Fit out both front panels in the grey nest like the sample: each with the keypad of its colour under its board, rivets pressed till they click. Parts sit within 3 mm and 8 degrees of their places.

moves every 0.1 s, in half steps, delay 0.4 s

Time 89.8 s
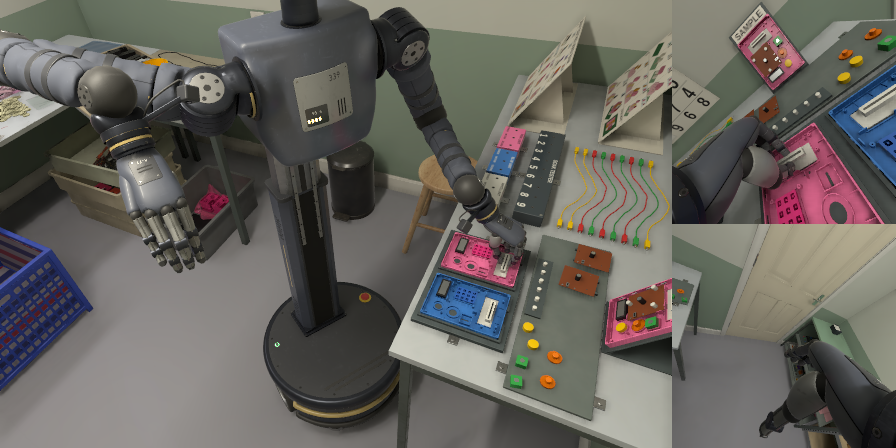C543 R436617375500600500552500414096t515488623i521606624m504606625r487607622l472604602e357572441 L595725450508600497411508545001t515465624i516441626m506456569r490459561l478459555e557672543

hold
hold
L500500500t500498500i500503499
Lt500501500i500501500
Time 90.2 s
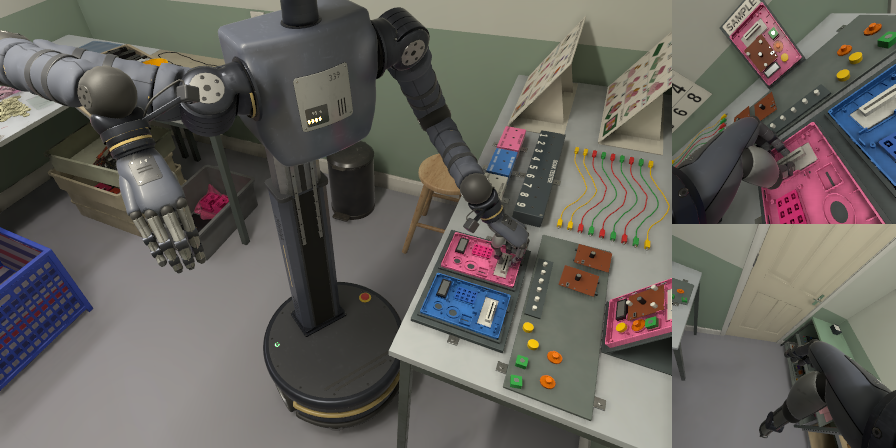C543 R436617375500600500552500414096t515488623i521606624m504606625r487607622l472604602e357572441 L595726450500600500411500545001t516465624i516441626m506456569r490459561l478459555e559672541

Lt500501500i500498500
Lt500503500i500497500
Lt500504500i499497500
hold
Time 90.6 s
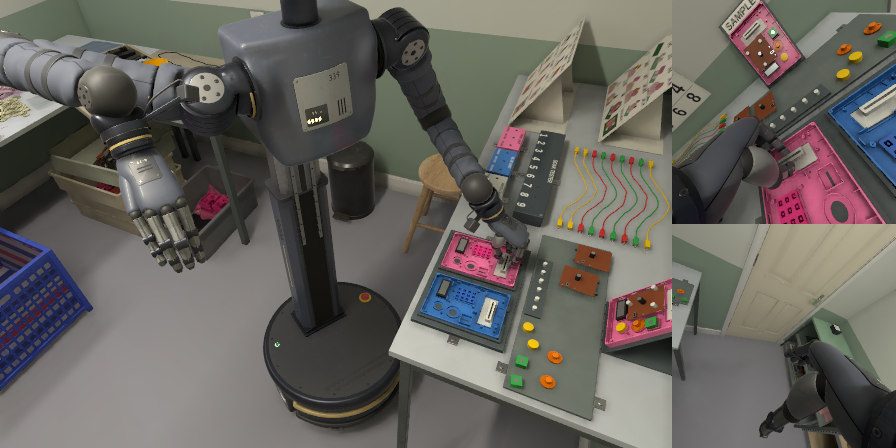C543 R436617375500600500552500414096t515488623i521606624m504606625r487607622l472604602e357572441 L595726450500600500411500545001t515465624i516441626m506456569r490459561l478459555e559672541

Li500498500
Lt500504501
L500494500t500505501
L498484501
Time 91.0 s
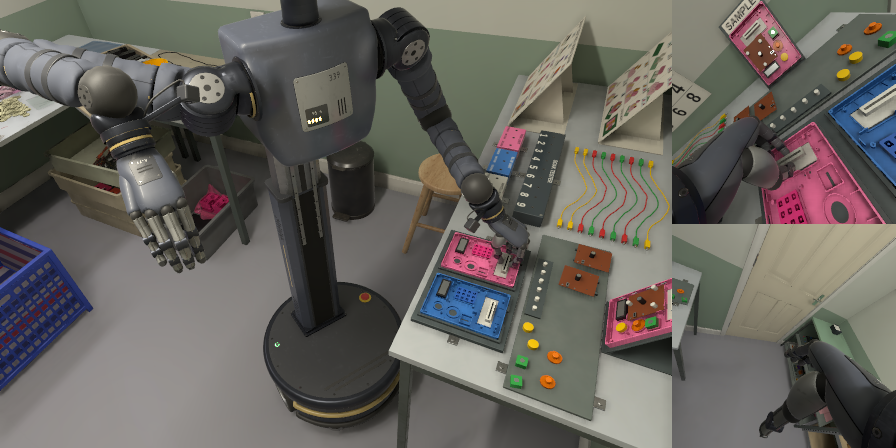C543 R436617375500600500552500414096t515488623i521606624m504606625r487607622l472604602e357572441 L595726450500600500411500545003t515466624i516439626m506456569r490459561l478459555e559672541

L500476494t500505501
L504468480t500501500i499499500m500500501r500500501l500500501
L509472453t500498500m500500502r500500502l500500502
L511484426t500498500m500501503
L514494408i500501499m500501503r500500502l500500502e518522405
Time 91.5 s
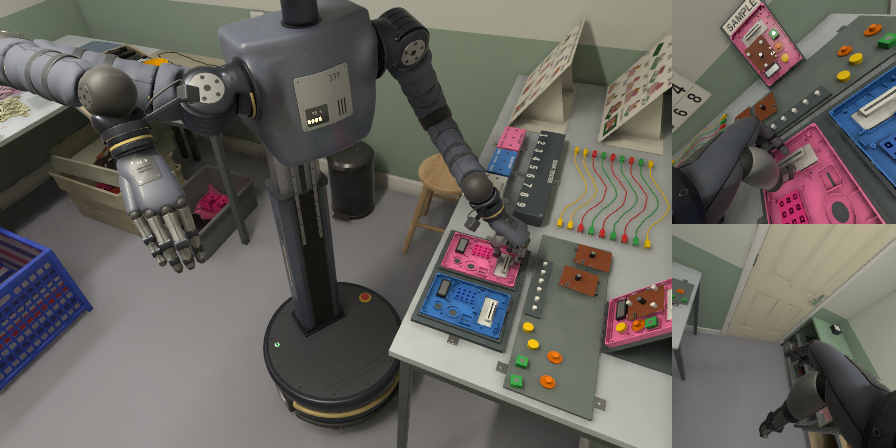C543 R436617375500600500552500414096t515488623i521606624m504606625r487607622l472604602e357572441 L595724450500600500411500545008t515470624i516437626m506456569r490459561l478459555e559672541

L517498401m500500502r500500502e518518399
L516500399m500500502r500500502e511512397
L516498399m500499502r500500502l501501501
L516498399
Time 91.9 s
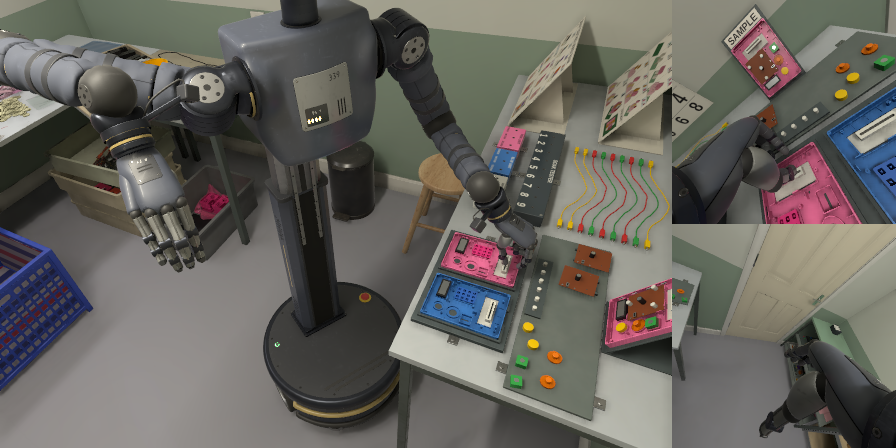C543 R436617375500600500552500414096t515488623i521606624m504606625r487607622l472604602e357572441 L597719437500600500411500545008t515469624i515436626m506457571r490459563l478459557e563676526

L514500400
L516500399l500501501
L516500399500500500500
L514504408
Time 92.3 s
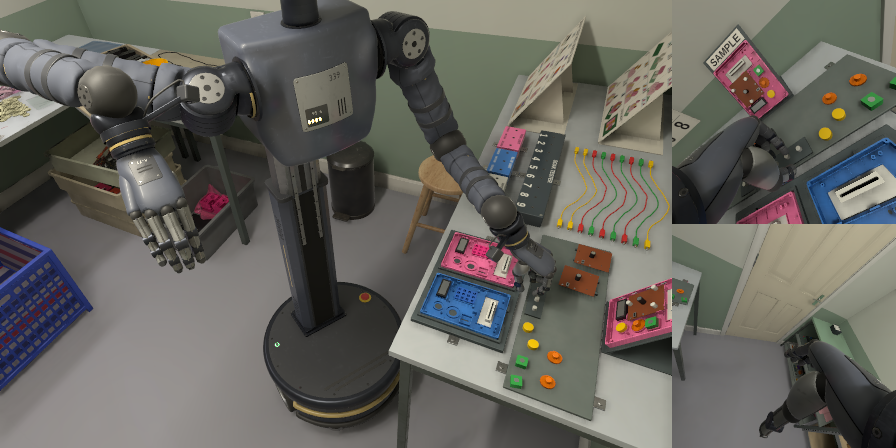C543 R436617375500600500552500414096t515488623i521606624m504606625r487607622l472604602e357572441 L600719415500600500411500545008t515469624i515437625m507457574r490459565l478460559e565677503

L512512421e515466423
L507518448e521470450
L506516479l501500500
L501510498
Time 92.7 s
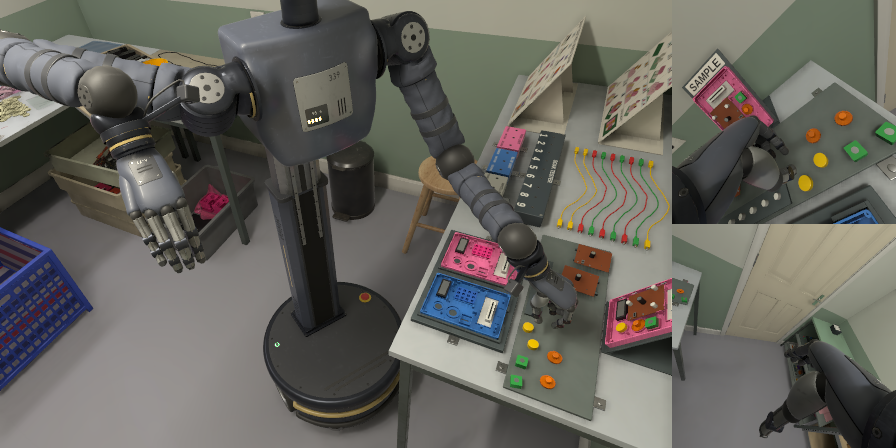C543 R436617375500600500552500414096t515488623i521606624m504606625r487607622l472604602e357572441 L604719393499600501411499545008t515469624i515437625m507456574r490459566l478461560e564673481

hold
hold
hold
hold
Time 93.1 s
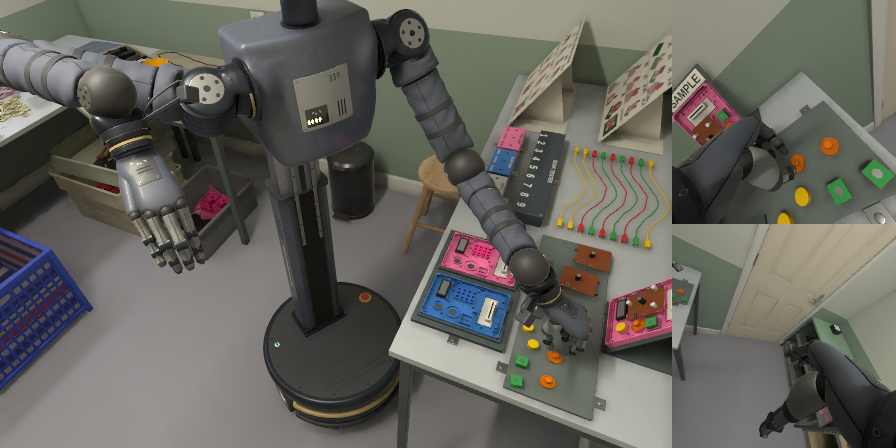C543 R436617375500600500552500414096t515488623i521606624m504606625r487607622l472604602e357572441 L605722384500600501411499545008t515469624i515437625m507456574r490459566l479461560e567668474

hold
hold
L500500500
L500502500
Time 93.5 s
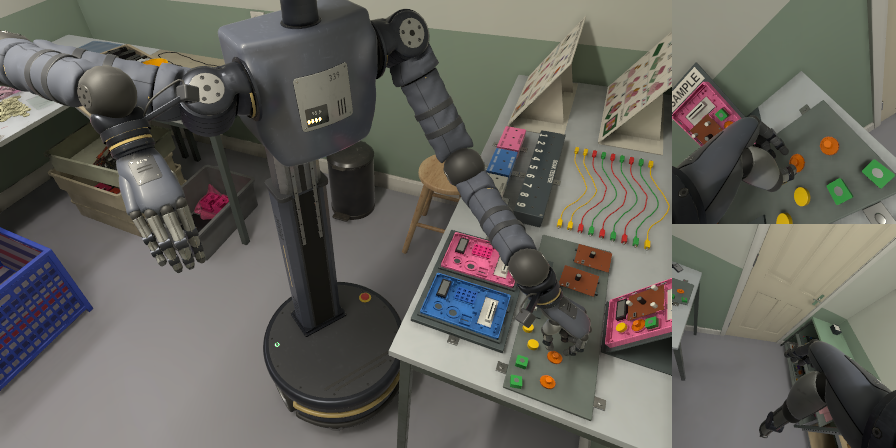C543 R436617375500600500552500414096t515488623i521606624m504606625r487607622l472604602e357572441 L605722384500600500411500545008t515469624i515437625m507456574r490459566l479461560e567669475

L502506499
L502514499
L500520500
L498522501
L500516500
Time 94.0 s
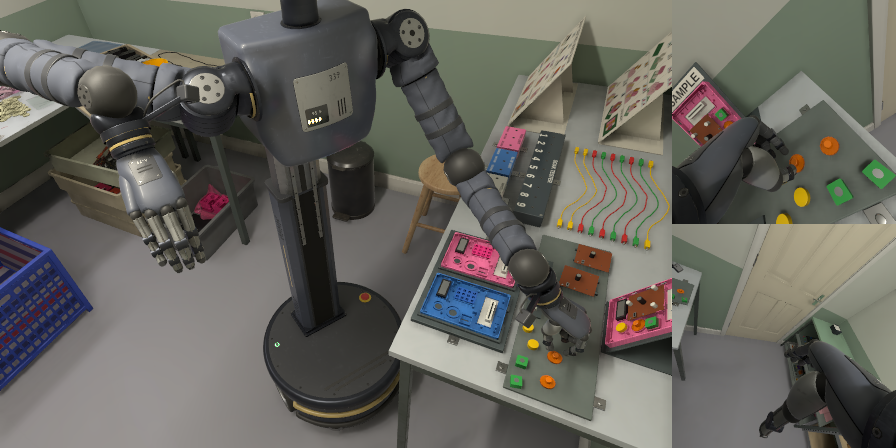C543 R436617375500600500552500414096t515488623i521606624m504606625r487607622l472604602e357572441 L605723384500600500411500545008t515469624i515437625m507456574r490459566l479461560e567669475

L500508500
hold
hold
hold
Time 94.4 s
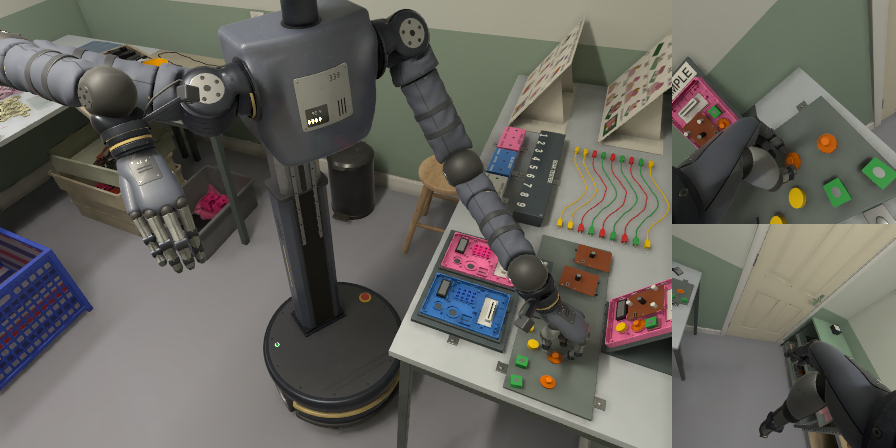C543 R436617375500600500552500414096t515488623i521606624m504606625r487607622l472604602e357572441 L605727384500600500411500545008t515469624i515437625m507456574r490459566l479461560e566669474

Lt499495500i500503500
hold
Lt500495500i501504500
Lt500499500i500501500
Lt500498499i500502499m500500499r500500499l500500499
Lm500500498r500500498l500499498
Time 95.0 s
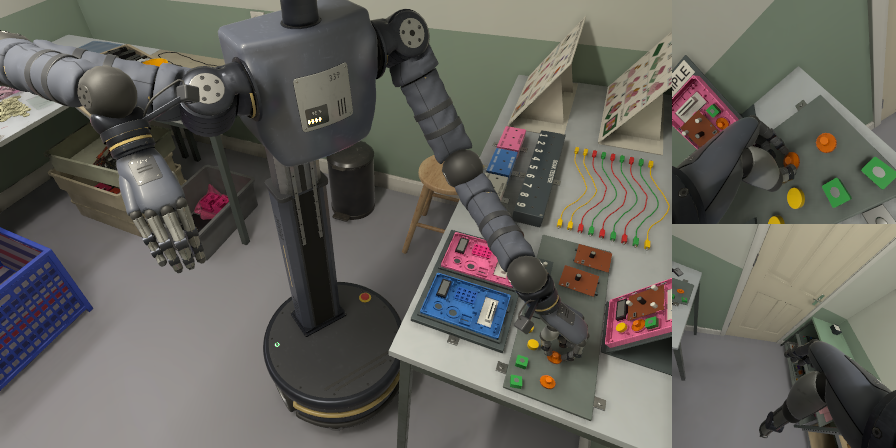C543 R436617375500600500552500414096t515488623i521606624m504606625r487607622l472604602e357572441 L605727384500600500411500545005t515467624i515438625m507456574r490459566l479461560e566669474

L500498500t501496499i501504499m500500497
L500490500r500500498l500500498
L499474502m500500498
L497460509i500503499
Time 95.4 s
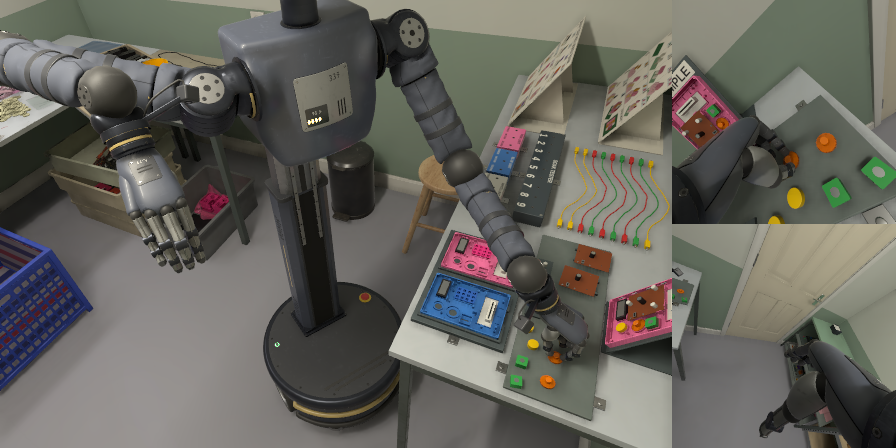C543 R436617375500600500552500414096t515488623i521606624m504606625r487607622l472604602e357572441 L605727384500600500411500545003t515466625i515439625m507456574r490459566l479461559e566669474

L488458529
L473468558
L463484580
L460494591e498526592
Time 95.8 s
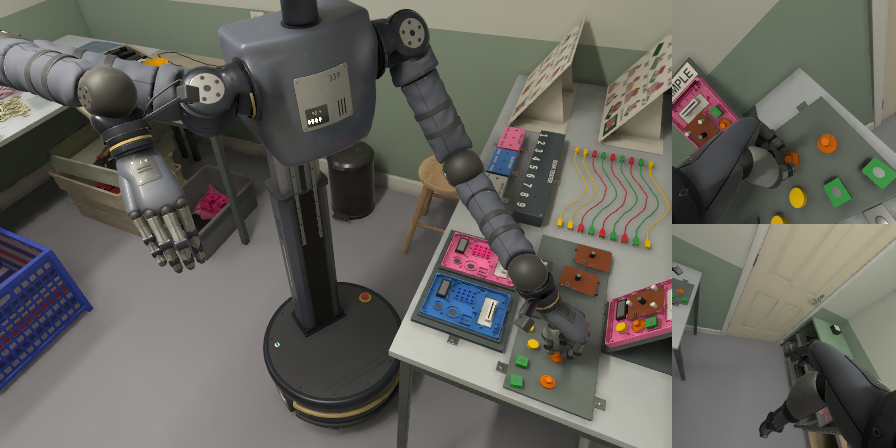C543 R436617375500600500552500414096t515488623i521606624m504606625r487607622l472604602e357572441 L605723384500600500411500545003t515465624i516439625m507456571r490460563l478461557e567669475

L456498592e496520593
L456502592e490516593
L456502592e487512591
L456502592e487506591
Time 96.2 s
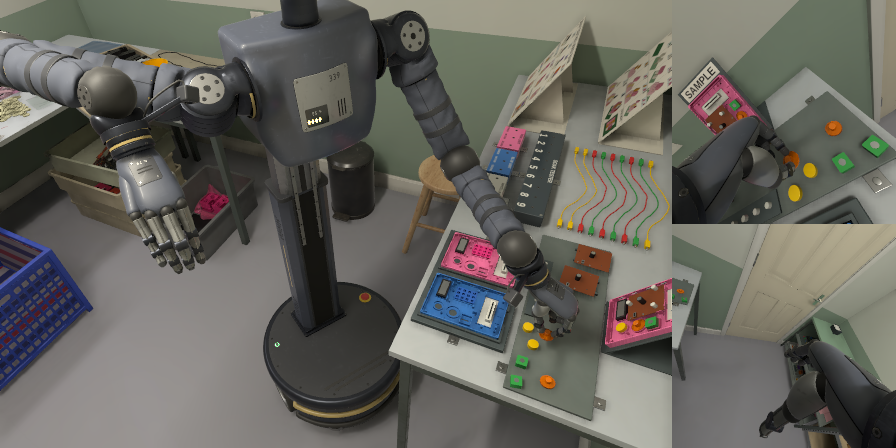C543 R436617375500600500552500414096t515488623i521606624m504606625r487607622l472604602e357572441 L599718397500600500411500545003t515465624i515439625m507456571r490460563l478461557e566675492

L456500592e487500591
L456500592e485492590
L458500592e483486591
L458502590e483480591
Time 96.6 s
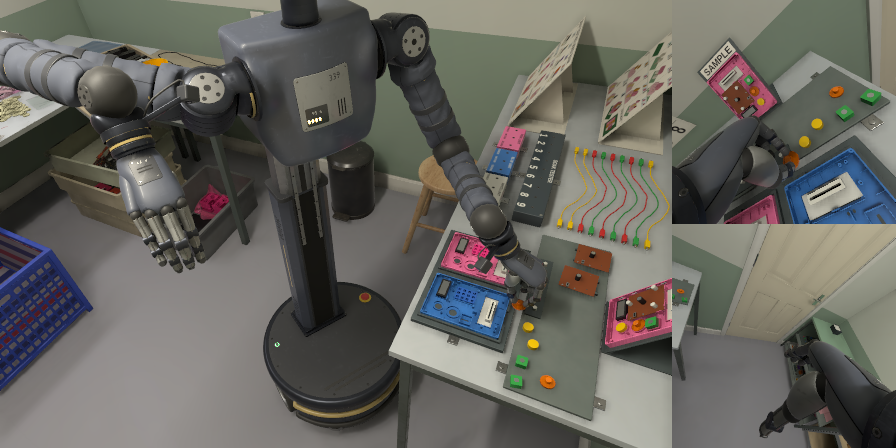C543 R436617375500600500552500414096t515488623i521606624m504606625r487607622l472604602e357572441 L589718418500600500411500545003t515465624i515439625m507456571r490460563l478461557e564677513

L460508583e485478582
L467518570e485478569
L478522546e486484546
L491516519e493494519
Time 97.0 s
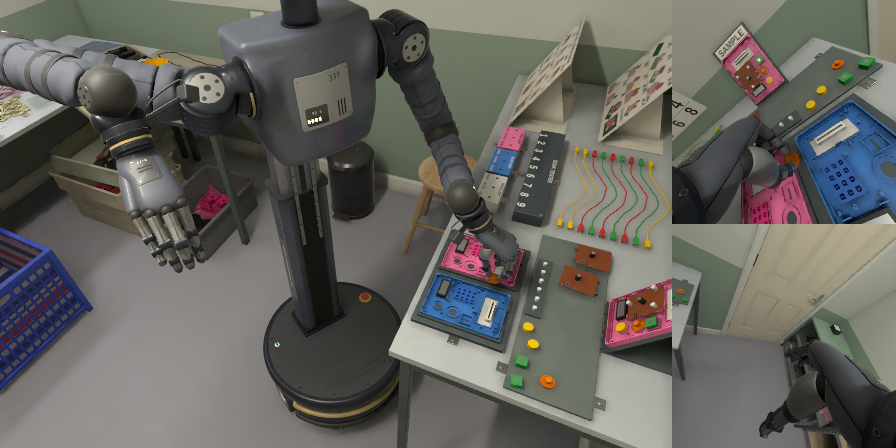C543 R436617375500600500552500414096t515488623i521606624m504606625r487607622l472604602e357572441 L580717438500600500411500545003t515465624i515439625m507456571r490460563l478461557e561675533

L499510504e499500502
L500506500
hold
L500500500
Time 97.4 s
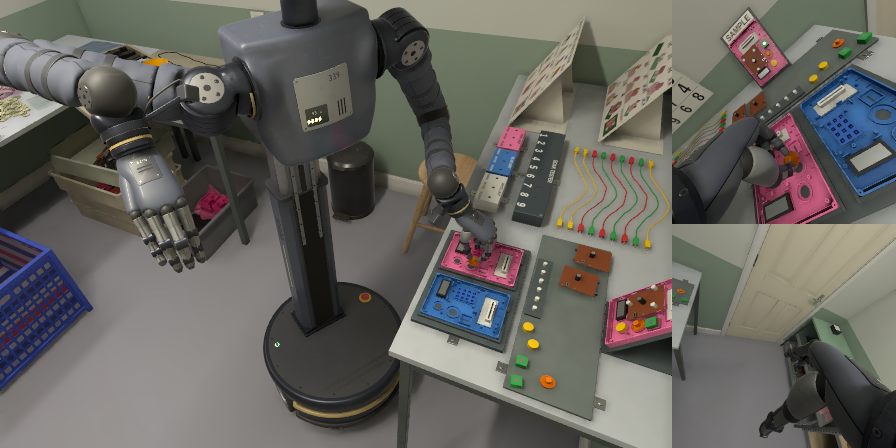C543 R436617375500600500552500414096t515488623i521606624m504606625r487607622l472604602e357572441 L574720450500600500411500545003t515465624i515439625m507456571r490460563l478461557e558671543

hold
L500500500500498500500
hold
hold
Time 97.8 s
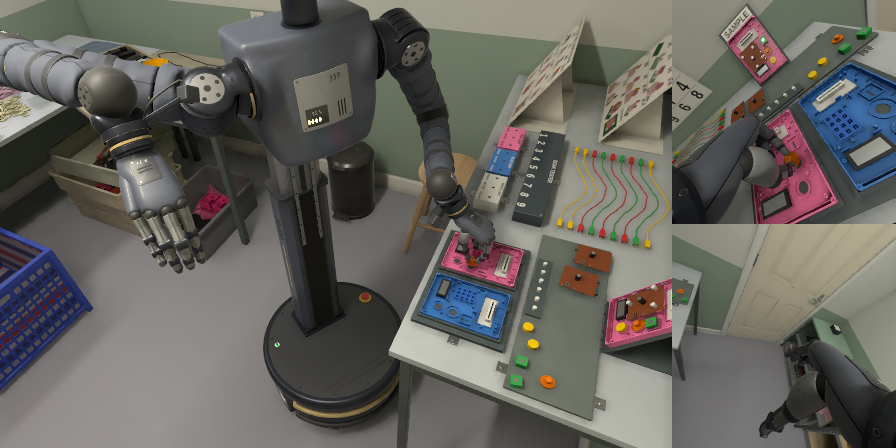C543 R436617375500600500552500414096t515488623i521606624m504606625r487607622l472604602e357572441 L574722451500600500411500545003t515465624i515439625m507456571r490460563l478461557e558671544

hold
L500508500
L498516499
L498516499
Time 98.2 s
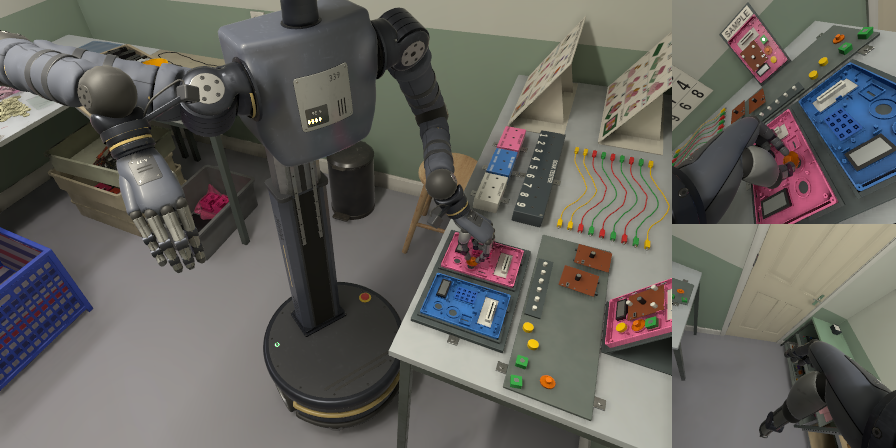C543 R436617375500600500552500414096t515488623i521606624m504606625r487607622l472604602e357572441 L574722451500600500410500544003t515465624i515439625m507456571r490460563l478461557e558672543

L498514501
L501510502
hold
hold
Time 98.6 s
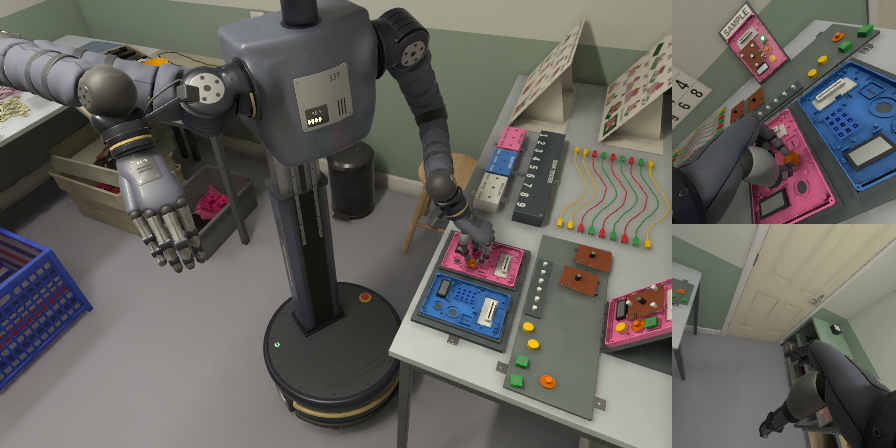C543 R436617375500600500552500414096t515488623i521606624m504606625r487607622l472604602e357572441 L574724451500600500410500544003t515465624i515439625m507456571r490460563l478461557e557672543

L500500500
hold
hold
Lt500498499
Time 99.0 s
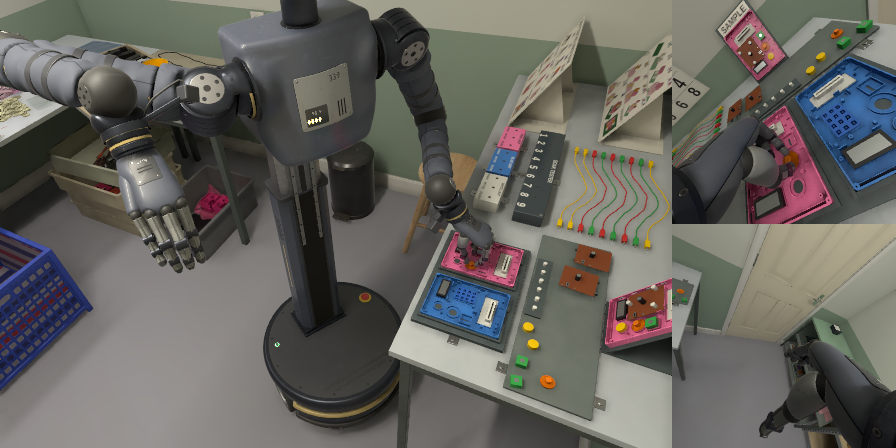C543 R436617375500600500552500414096t515488623i521606624m504606625r487607622l472604602e357572441 L574726451500600500410500544003t515465624i515439625m507456571r490460563l478461557e556672543

Lt500501500i500501500m500500501r500500501l501500501
Lt500504500i500498500m500500502r500500502l501500502
Lt500505500i500497500l500500502
Lm499500502r500500502l500500502
Lt500505500
L500496500m500500502
L500486500t500501500i499498500
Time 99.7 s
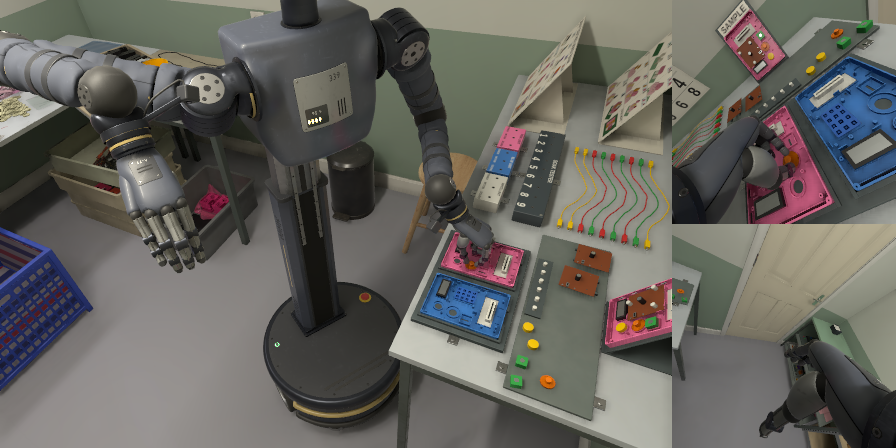C543 R436617375500600500552500414096t515488623i521606624m504606625r487607622l472604602e357572441 L574726451500600500410500544005t515467624i516438625m507456572r490460565l479461559e556672543

L502474491t500499500i499499500
L506466477
L515470452
L523482422e516524420
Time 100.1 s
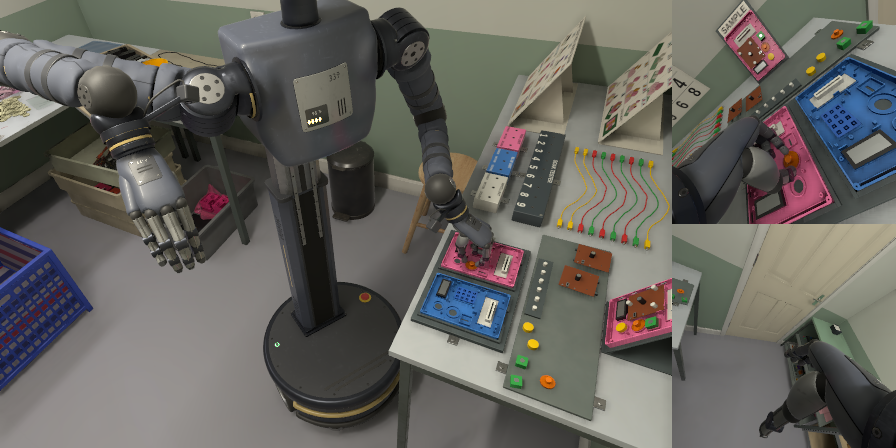C543 R436617375500600500552500414096t515488623i521606624m504606625r487607622l472604602e357572441 L574724451500600500410500544011t515472624i515436625m506456575r490460566l479461560e557672543

L529494402e517526401
L531498395e512522394
L529500395e509514395
L529500395e509506395
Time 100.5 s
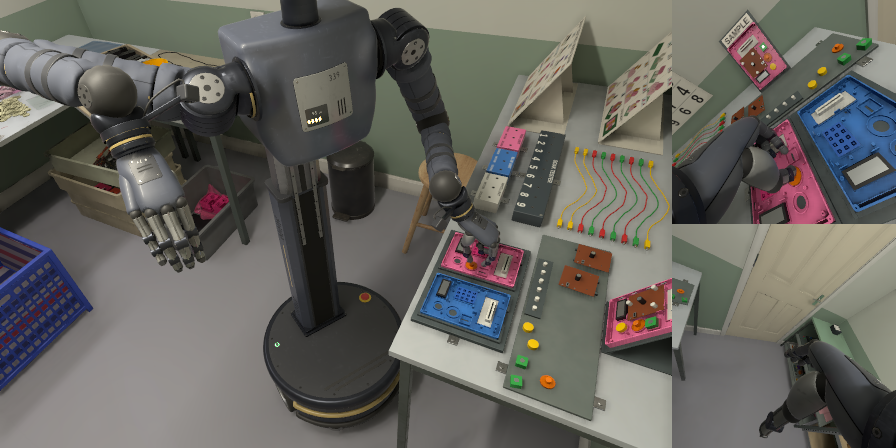C543 R436617375500600500552500414096t515488623i521606624m504606625r487607622l472604602e357572441 L576718441500600500410500544010t515470624i515436625m507456575r490460566l479461560e559675533

L529500395
L530498397
L532498397
L531500395
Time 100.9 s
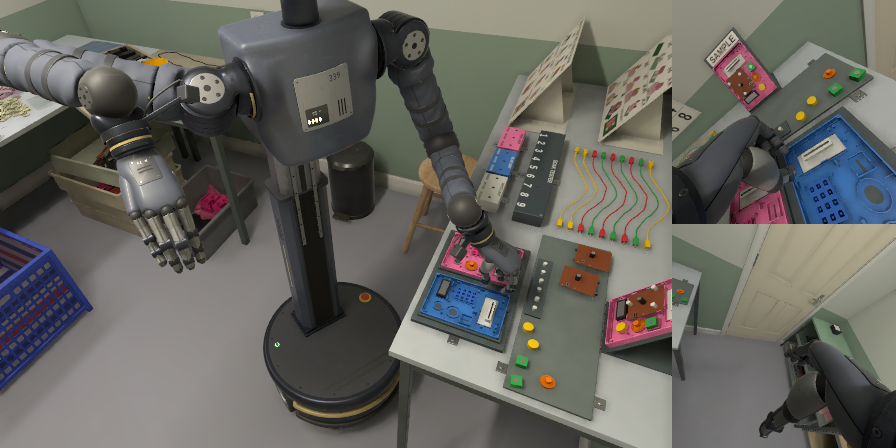C543 R436617375500600500552500414096t515488623i521606624m504606625r487607622l472604602e357572441 L583719418500600501410499544010t515470624i515436625m507456575r490460566l479461560e561679509

L529500395e518462399
L529500395e524450399
L532504403e511448403
L527514415
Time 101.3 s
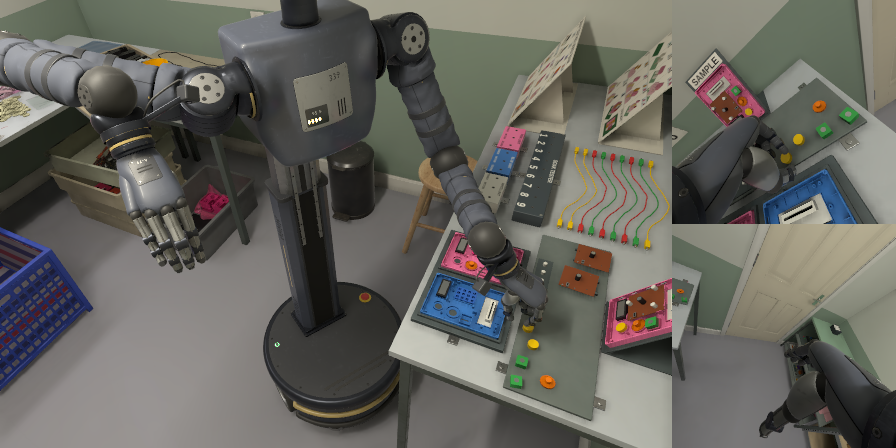C543 R436617375500600500552500414096t515488623i521606624m504606625r487607622l472604602e357572441 L589718398499600501410499544010t515470624i515436625m507456575r490460566l479461560e562677492

L518520440
L507518473
L501512496
hold
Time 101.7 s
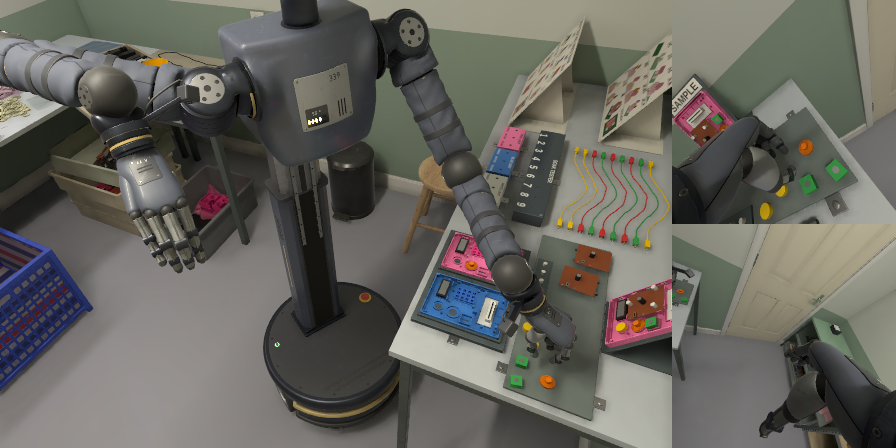C543 R436617375500600500552500414096t515488623i521606624m504606625r487607622l472604602e357572441 L595719375500600501410499544010t515470624i515436625m507456575r490460566l479461560e564667469

L501502504
hold
hold
hold
